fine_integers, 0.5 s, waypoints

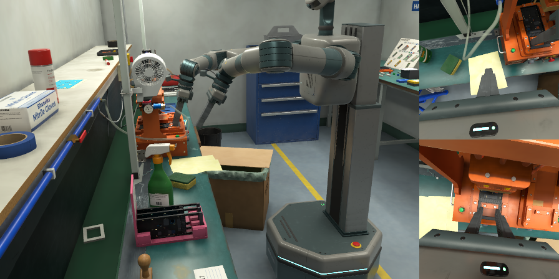R 742 -33 129, 30 -1 -95, -2 -100 1, 35. L 647 162 172, 50 -1 -87, 0 -100 1, 0. Base. Camera 774 1658 632, -10 -94 -33, -99 12 -3
74229,-3297,12897,30938,-280,4782,3533,64710,16244,17173,30274,-34,8089,0,0,0,0

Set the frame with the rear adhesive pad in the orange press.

74229,-3297,12697,30937,-270,4715,2046,64748,16251,17174,30285,-39,8093,0,44,-14,-1
